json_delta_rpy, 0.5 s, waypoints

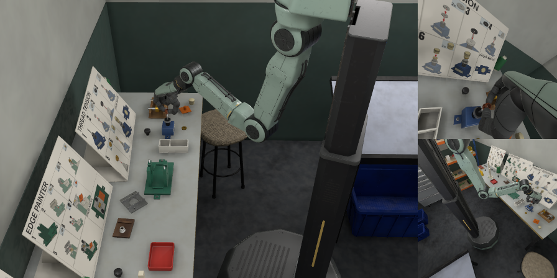R 600 -167 110, 0 0 -100, 97 -26 0, 5, tips 22 37 129, 25 70 131, 8 53 82, -13 48 74. Base. Camera -103 1222 1313, 26 -70 -66, -94 -34 -1

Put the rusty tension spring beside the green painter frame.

{"arm": {"position": {"x": -55.0, "y": 83.9, "z": 11.3}, "rotation": {"roll": 0.2, "pitch": 0.3, "yaw": -7.8}, "grip": 0.00, "thumb": {"thumb_x": 0.0, "thumb_y": 3.1, "thumb_z": -1.3}, "index": {"index_x": 0.5, "index_y": -3.3, "index_z": -1.5}, "middle": {"middle_x": 0.0, "middle_y": -0.1, "middle_z": -2.4}, "ring": {"ring_x": 0.0, "ring_y": 1.8, "ring_z": -3.6}}}
